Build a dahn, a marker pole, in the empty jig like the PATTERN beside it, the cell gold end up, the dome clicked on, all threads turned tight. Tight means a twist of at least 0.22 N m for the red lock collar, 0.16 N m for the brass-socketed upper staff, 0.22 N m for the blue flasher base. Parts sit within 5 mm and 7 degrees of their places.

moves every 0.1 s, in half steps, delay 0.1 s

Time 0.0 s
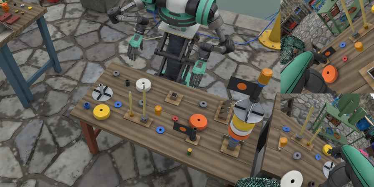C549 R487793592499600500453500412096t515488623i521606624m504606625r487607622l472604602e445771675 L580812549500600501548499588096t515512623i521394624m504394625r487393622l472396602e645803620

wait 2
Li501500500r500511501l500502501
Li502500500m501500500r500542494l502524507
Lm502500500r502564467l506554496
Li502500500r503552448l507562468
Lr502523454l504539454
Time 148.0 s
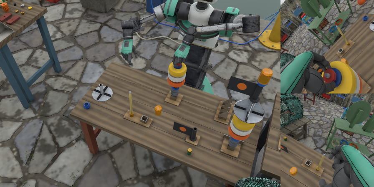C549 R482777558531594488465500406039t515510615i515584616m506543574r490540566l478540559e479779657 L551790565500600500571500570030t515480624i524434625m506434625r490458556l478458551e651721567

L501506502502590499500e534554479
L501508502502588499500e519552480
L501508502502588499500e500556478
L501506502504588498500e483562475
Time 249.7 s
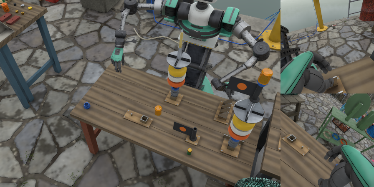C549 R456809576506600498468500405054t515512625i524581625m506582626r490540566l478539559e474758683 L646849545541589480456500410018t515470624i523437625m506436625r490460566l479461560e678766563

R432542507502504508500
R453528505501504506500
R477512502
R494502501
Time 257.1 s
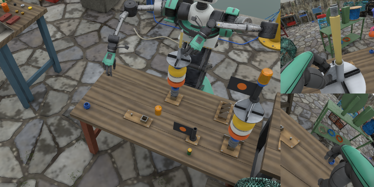C549 R442818577500600500465500406054t515512625i524581625m506582626r490540566l478539559e473761680 L561766562455589511539509591000t515459624i524446625m507446625r490457556l478458551e678731569

hold
Lt501491497i499504498m499506497
Lt500497499i500501499m500502499
L500498500t500501500i500499500m500499500
Lt500501500i500499500
Lt500502500i500498500m500498500
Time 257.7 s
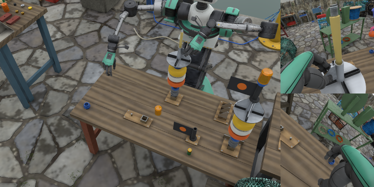C549 R442818577500600500465500406054t515512625i524581625m506582626r490540566l478539559e473760680 L561766562455589511540509591001t515461624i524445625m507445626r490457556l478458551e678731569

Lt500502500i500497500m500497500
Lt500506500i500494500m500493500r500501501l500501501
Lt500505500r500500503l500500503
Lt500504500r500501504l500501504
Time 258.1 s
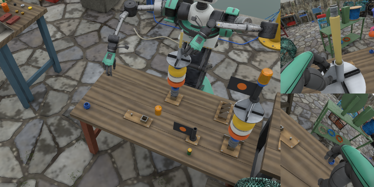C549 R442818577500600500465500406054t515512625i524581625m506582626r490540566l478539559e473760680 L561766562455589511540509591011t515466624i524439625m507439626r490458557l478458552e678731569

Lt500502500r500503505l501502506
L502494499t500503500i499498500m500498499r500502506
L510476497t500506500i499495500m500496499l500501502
L518454496500502500500t500502501i500499501m500499500r500499503l500500502
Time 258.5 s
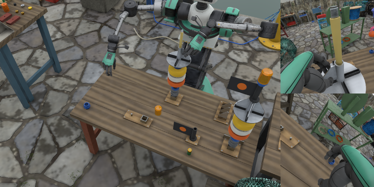C549 R442818577500600500465500406054t515512625i524581625m506582626r490540566l478539559e473760680 L561764561455589511540509591018t515469624i524437625m507436625r490460564l479460558e679731570

L528438498500508500500i500500501r500500502
L539436503499518498500i500502500
L549448514500534496500l501501501
L556466524500546496500
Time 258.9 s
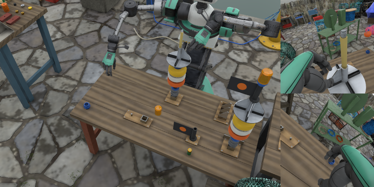C549 R442818577500600500465500406054t515512625i524581625m506582626r490540566l478539559e473760680 L568753562457589514548509587018t515470625i524437626m507436625r490460566l478460559e683732572

L561478526500554496500
L563484525499556494500e542532522
L562492523497558495500e532526520
L561500519498558496500
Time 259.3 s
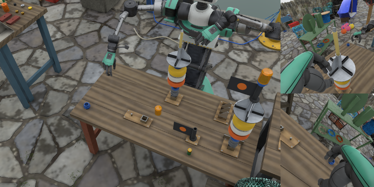C549 R442818577500600500465500406054t515512625i524581625m506582626r490540566l478539559e473760680 L582748567469591528578508562018t515470625i524437625m507436625r490460566l479461560e693739577

L560510513498558496500
L559518507497558495500
L558528501497558495500
L556538497497558495500
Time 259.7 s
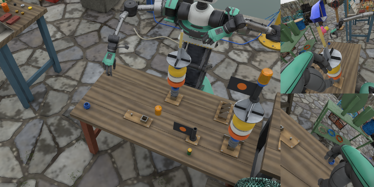C549 R442818577500600500465500406054t515512625i524581625m506582626r490540566l478539559e473760680 L597751570487592536598507519018t515470625i524437625m507436625r490460566l479461560e699746580

L555546493496558497500
L553554490496558497500
L550564484496558497500
L548572479495558498500
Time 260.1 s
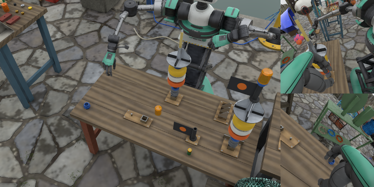C549 R442818577500600500465500406054t515512625i524581625m506582626r490540566l478539559e473760680 L608761568501594535598506482018t515470625i524437625m507436625r490460566l479461560e699750579

L546578475496558500500e491510487
L544584472496558500500e488506486
L542588468496556500500
L540590467496556500500
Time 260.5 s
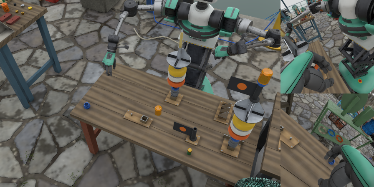C549 R442818577500600500465500406054t515512625i524581625m506582626r490540566l478539559e473760680 L619782561516595527579505438018t515470625i524437625m507436625r490460566l479461560e696753576

L539594465495558503500
L536596465495558503500
L536598465495556503500
L533598464495556503500e472514478
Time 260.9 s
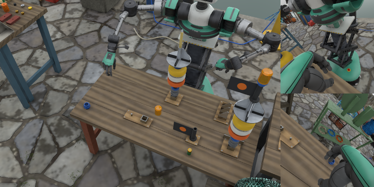C549 R442818577500600500465500406054t515512625i524581625m506582626r490540566l478539559e473760680 L627800554523596517551503414018t515470625i524437625m507436625r490460566l479461560e692756572

L533598462497558504500e469514477
L531596463497558504500e470518479
L530598465497556504500e471522481
L529592464496556506500
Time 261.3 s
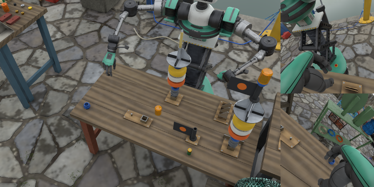C549 R442818577500600500465500406054t515512625i524581625m506582626r490540566l478539559e473760680 L634822546525597505510502401018t515470625i524437625m507436625r490460566l479461560e686760567

L526584467496552506500
L522574472497546504500
L519564475499540503500
L516554479499534503500
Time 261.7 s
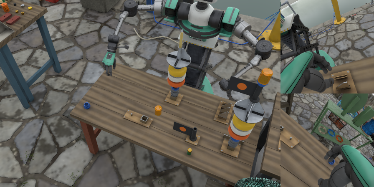C549 R442818577500600500465500406054t515512625i524581625m506582626r490540566l478539559e473760680 L640840539522597495474501404018t515470625i524437625m507436625r490460566l479461560e681765565

L513540485499526503500
L508528489499518503500
L505514496499510503500
hold
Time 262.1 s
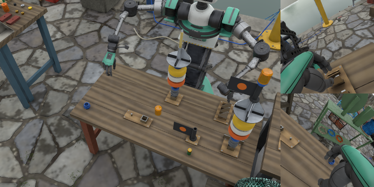C549 R442818577500600500465500406054t515512625i524581625m506582626r490540566l478539559e473760680 L642849536519598492457500410018t515470625i524437625m507436625r490460566l479461560e678768564

L500498500
hold
L499502498
L498520496499500498500e486502494
L499542494t500496500i500503500m500503500
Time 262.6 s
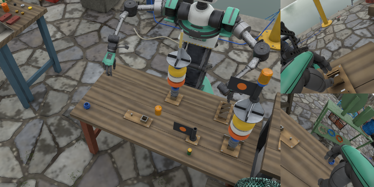C549 R442818577500600500465500406054t515512625i524581625m506582626r490540566l478539559e473760680 L642849536518598491456500410018t515470625i524437625m507436625r490460566l479461560e678768564

L499552494t500493500i500505500m500505500
L498554496i500505500m500506500
L499544498t500494500i500506500m500506500
L500532500t500494500i500505500m500506500
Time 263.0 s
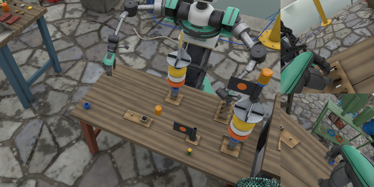C549 R442818577500600500465500406054t515512625i524581625m506582626r490540566l478539559e474760680 L642861534519598491457500410007t515463625i524442626m507441626r490460566l479461560e673773562

L500516500t500494500i500502500m500501500
Lt501496498i499502499m499502498
Lt501493496i499504498m499504497r500500498l500500498
Lt501489494i498507497m499508496r500500497
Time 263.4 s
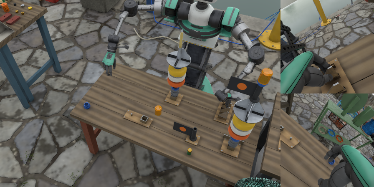C549 R442818577500600500465500406054t515512625i524581625m506582626r490540566l478539559e474760680 L642864535519598491456500410001t515459625i524443626m506443626r490460566l479461559e672774562

L500500500l501500497
Lt501490496i499507497r500500497
Lr500500497l501499497
hold
Lr500500497l500500498
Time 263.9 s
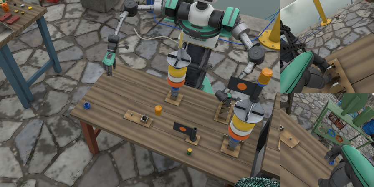C549 R442818577500600500465500406054t515512625i524581625m506582626r490540566l478539559e474760680 L642864535519598491456500410000t515458623i524444625m506444625r491460561l480461555e672774562

Lr500500497l500500498
hold
hold
L497474499r499499498l500499498
L496446502500498500500
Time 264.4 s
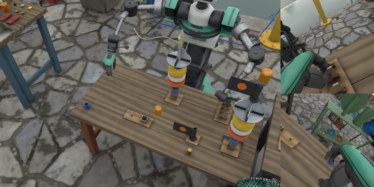C549 R442818577500600500465500406054t515512625i524581625m506582626r490540566l478539559e473760680 L642864535519598491456500410000t515458623i524444625m506444625r491460558l479460553e673773562

L493426508500488500500e524466504
L484416517500476500500
L472406520500462500500r500498499l500499499
L460398518500452500500
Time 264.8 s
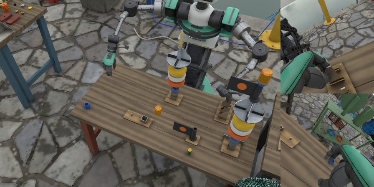C549 R442818577500600500465500406054t515512625i524581625m506582626r490540566l478539559e473760680 L639847537520598493468499405000t515458623i524445625m506444625r490459557l479459551e678767563

L453394509500450500500
L448392503500452500500e496468495
L446394495500452500500e488466493
L444396490500454500500e482470491
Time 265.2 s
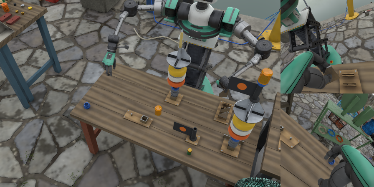C549 R442818577500600500465500406054t515512625i524581625m506582626r490540566l478539559e473760680 L630827539521598499500499400000t515458623i524445625m506444625r490458556l478458551e679762564

L440398487500458500500e474470488
L437400484500460500500
L434400483500460500500
L434404483500460500500
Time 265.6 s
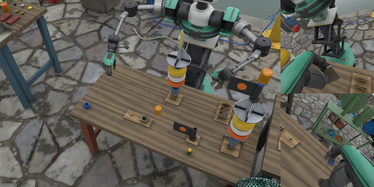C549 R442818577500600500465500406054t515512625i524581625m506582626r490540566l478539559e473760680 L617804536520598506532499405000t515458623i524445625m506445625r490458556l478458551e674755561

L430404485500462500500e457464490
L427406487498464501500t500490496r500499500e454460492
L423410489498464501500e450462493
L418414491498464501500e447464497
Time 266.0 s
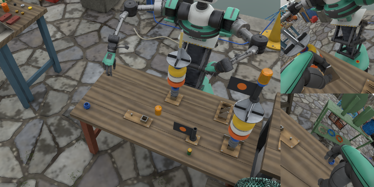C549 R442818577500600500465500406054t515512625i524581625m506582626r490540566l478539559e473760680 L601783533518598512557499418000t515458623i524445625m506445625r490458556l478458551e665748559

L412420498498466501500e445462500
L410426506498468501500
L404434518498470501500
L400446529498470501500
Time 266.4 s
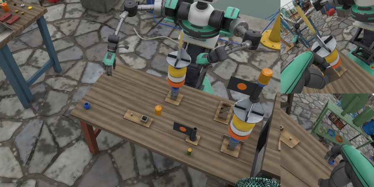C549 R442817577500600500465500406054t515512625i524581625m506582626r490540566l478539559e474760680 L582766532514598516576499436000t515458623i524445625m506445625r490457556l478458550e652740559

L399462543498474501500e455474509
L400478555499480503500e461480508
L411498564498484501500e475486508
L423508566500490500500e481494507
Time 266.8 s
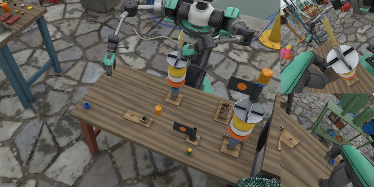C549 R442818577500600500465500406054t515512625i524581625m506582626r490540566l478539559e473760680 L560757541511598518587499451000t515458623i524445625m506445625r490457556l478458550e641735560

L445512556501494502500e486498503
L464514540499496503500e494498501
L481508520e497502499
hold
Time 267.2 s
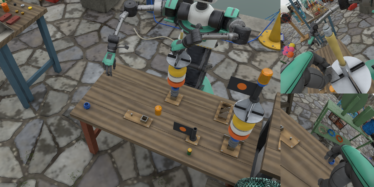C549 R442818577500600500465500406054t515512625i524581625m506582626r490540566l478539559e473760680 L547759553509598518590499457000t515458623i524445625m506445625r490457556l478458550e637733561

hold
hold
hold
hold
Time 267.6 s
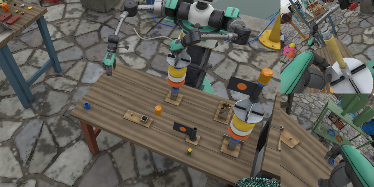C549 R442818577500600500465500406054t515512625i524581625m506582626r490540566l478539559e474760680 L546759553509598518590500457000t514458623i524445625m506445625r490457556l478458550e637734561

L509502509503496505500
L514506515504490509500
L514510515504492509500
L510516511503494505500
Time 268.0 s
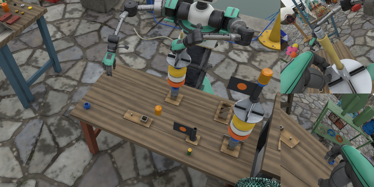C549 R442818577500600500465500406054t515512625i524581625m506582626r490540566l478539559e473760680 L548760555504598520592504461000t514458623i524445625m506445625r490457556l478458550e642735560

L503520505
L501522502503500501500
L500524500e505508496
L500524500e505504497
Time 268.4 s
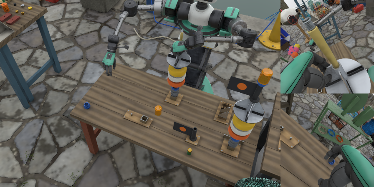C549 R442818577500600500465500406054t515512625i524581625m506582626r490540566l478539559e474760680 L548765556502597522592507462000t514458623i524445625m506445625r490457556l478458550e647738559

L501514502
hold
Lt500491497i498506498
hold
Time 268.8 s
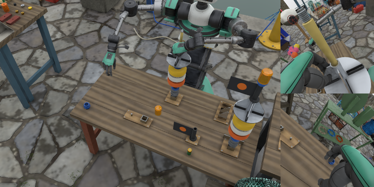C549 R442818577500600500465500406054t515512625i524581625m506582626r490540566l478539559e474760680 L549767557502598522592507462000t514458623i524445625m506445625r490457556l478458550e647738559

Lt500493498i499505498m500504498
Lt500497499i500501499m500501499
L500502500t501500500i501499500m500499500
Lt500501500i500498500m500498500
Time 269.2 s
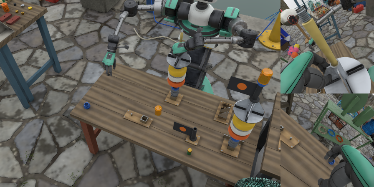C549 R442818577500600500465500406054t515512625i524581625m506582626r490540566l478539559e474760680 L549767557502597522592507462000t514459623i523444624m506444624r490457556l478458550e647738559

Lt500502500i500498500m500498500
Lt500502500i500497500m500498500
Lt500504499i500496500m500497500
Lt500505500i500497500m500497500r500502502l500501502
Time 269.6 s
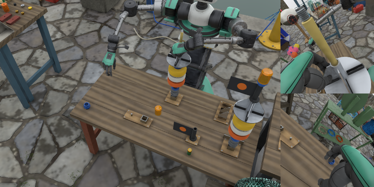C549 R442818577500600500465500406054t515512625i524581625m506582626r490540566l478539559e474760680 L548767557502598522592507462004t514461624i524442625m506442625r490457556l478458550e647738559

Lt500505501i500498501r500503504l500501503
Lt501504501m500498501r500502506l501502506
Li500499501r500501504l501502505
Lt501502500l500500502
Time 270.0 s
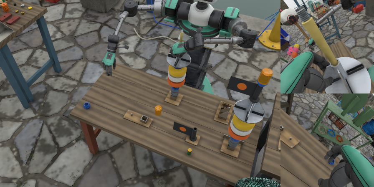C549 R442818577500600500465500406054t515512625i524581625m506582626r490540566l478539559e474760680 L548767556502598522592507462013t515467624i524439626m506439625r490460561l479461556e647738559

Lr500500502l500500502
Lr500500502
Ll501501503
L500494500t500503501i500497500m500497500r500500502l500500502
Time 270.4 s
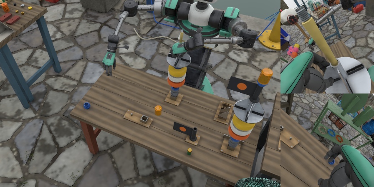C549 R442818577500600500465500406054t515512625i524581625m506582626r490540566l478539559e474760680 L548767556502598522592507462014t515468624i524438626m506438625r490460563l478461558e647738559

L496474493t500505501i500495500m500495500r500500502
L493452481t500501500i500499500m500499500r500500502l500500501
L492446461496496500500
L493456441494490501500
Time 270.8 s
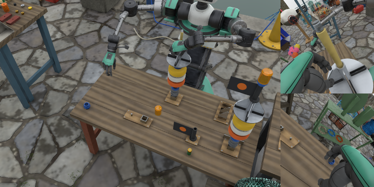C549 R442818577500600500465500406054t515512625i524581625m506582626r490540566l478539559e474760680 L547759552502598521593506463019t515470624i524436626m506436626r490460566l479461560e642735560

L509492418488478503500e501492502
L528532406482466504500e538498497
L550562415479460503500e579510497
Re500494500 L567576436479458502500e601516502
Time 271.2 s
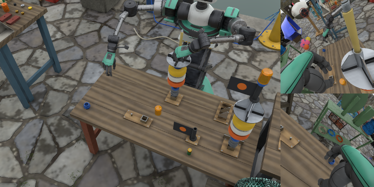C549 R442818577500600500465500406054t515512625i524581625m506582626r490540566l478539559e473760680 L550762535497599512598505480018t515470624i524437626m506437625r490460566l479461560e645735560

L577584458478458500500e612520510
L583586473477460498500e608514521
L585590483479462497500e601512529
L584588490480462496500e591518531
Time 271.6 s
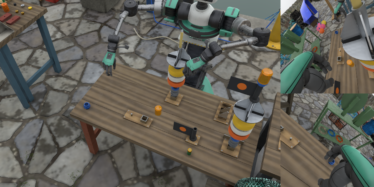C549 R442818577500600500465500406054t515512625i524581625m506582626r490540566l478539559e473760680 L570783525497600492599504514018t515470624i524437626m506437625r490460566l479461560e672739564

L585586496479462494500e578518533
L587590500480462492500
L585586501482462491500
L584586503482462491500
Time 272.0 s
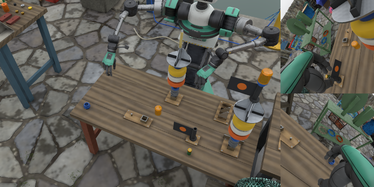C549 R442818577500600500465500406054t515512625i524581625m506582626r490540566l478539559e473759680 L587800524505598480593503537018t515470624i524437626m506437625r490460566l479461560e685743569

L584586503483464488500
L586586503483464488500
L586586503484462486500
L587586504486462485500e521544516
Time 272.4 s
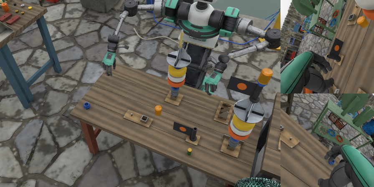C549 R442818577500600500465500406054t515512625i524581625m506582626r490540566l478539559e473759680 L608821525522593472577501564018t515470624i524437626m506437625r490460566l479461560e696753576

L586586503486462485500e515546513
L585584501486462485500e504534505
L580578501488464484500e496526497
L574572502489466483500e491524491
